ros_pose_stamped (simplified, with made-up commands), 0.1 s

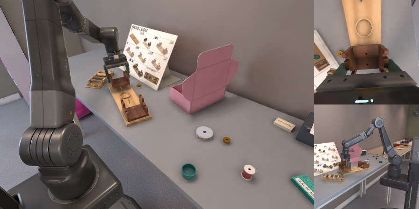R 478 317 82, 0 0 -100, -94 33 0, 97. Base. Camera 54 -440 514, 55 59 -59, 72 -70 -3
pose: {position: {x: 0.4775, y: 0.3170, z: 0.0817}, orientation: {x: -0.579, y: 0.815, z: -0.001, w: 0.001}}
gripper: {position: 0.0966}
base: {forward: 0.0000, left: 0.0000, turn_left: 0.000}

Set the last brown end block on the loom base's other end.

pose: {position: {x: 0.4782, y: 0.3169, z: 0.0768}, orientation: {x: -0.579, y: 0.815, z: -0.001, w: 0.002}}
gripper: {position: 0.0846}
